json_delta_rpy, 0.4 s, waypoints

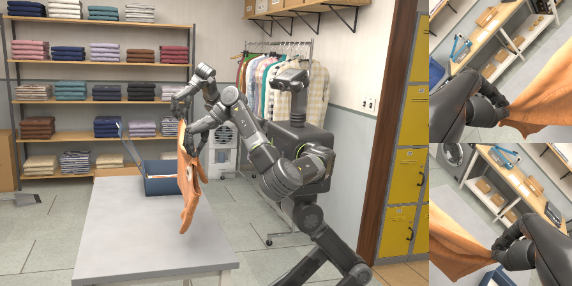R 467 -182 423, 9 2 -100, 97 24 9, 0, tips 16 40 125, 22 51 126, 7 50 125, -12 47 122, -27 49 109. L 467 176 371, 9 -2 -100, -97 24 -9, 0, tips 15 -39 125, 22 -52 126, 8 -52 126, -12 -47 122, -27 -48 109. Base. Camera 683 1308 713, -23 -94 -26, -97 23 4

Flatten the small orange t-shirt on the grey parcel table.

{"right": {"position": {"x": -7.4, "y": -0.7, "z": 9.0}, "rotation": {"roll": 0.0, "pitch": -0.5, "yaw": 0.3}, "thumb": {"thumb_x": 5.4, "thumb_y": 44.1, "thumb_z": -28.4}, "index": {"index_x": -3.1, "index_y": -26.3, "index_z": -14.2}, "middle": {"middle_x": -2.0, "middle_y": -12.7, "middle_z": -7.9}, "ring": {"ring_x": 0.0, "ring_y": -0.1, "ring_z": 0.0}, "little": {"little_x": 0.1, "little_y": 0.0, "little_z": 0.0}}, "left": {"position": {"x": -7.9, "y": -2.1, "z": 8.0}, "rotation": {"roll": 0.0, "pitch": 0.0, "yaw": -0.3}, "thumb": {"thumb_x": 6.1, "thumb_y": -46.8, "thumb_z": -29.1}, "index": {"index_x": -3.9, "index_y": 28.9, "index_z": -15.0}, "middle": {"middle_x": -2.5, "middle_y": 13.3, "middle_z": -7.4}, "ring": {"ring_x": -0.2, "ring_y": 0.1, "ring_z": 0.5}, "little": {"little_x": 0.1, "little_y": 0.0, "little_z": 0.0}}, "base": {"forward": 0.0, "left": -0.1, "turn_left": 0.0}}
